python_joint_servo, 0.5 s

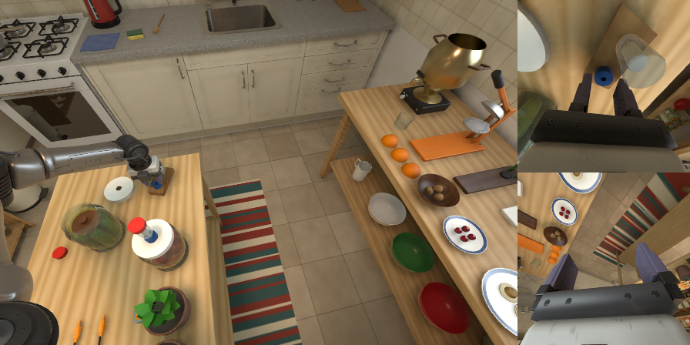R joints 93 55 -76 71 88 -103 107, 598 -459 428, 4 4 -100, -100 0 -4, 94. L joints 41 79 -75 82 -95 56 49, 382 610 69, 0 0 -100, 71 -70 0, 37. Torso joints 479. Base. Camera 220 38 776, 47 30 -83, 54 -84 0
right.servo_j([1.618, 0.954, -1.333, 1.239, 1.532, -1.795, 1.862])
right.gripper.move(0.094)
left.servo_j([0.718, 1.378, -1.310, 1.436, -1.650, 0.982, 0.854])
left.gripper.move(0.037)
torso.move(0.479)
base.move(0.000, 0.000, 0.000)

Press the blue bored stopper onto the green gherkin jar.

left.servo_j([0.686, 1.330, -1.321, 1.372, -1.651, 0.935, 0.835])
left.gripper.move(0.062)
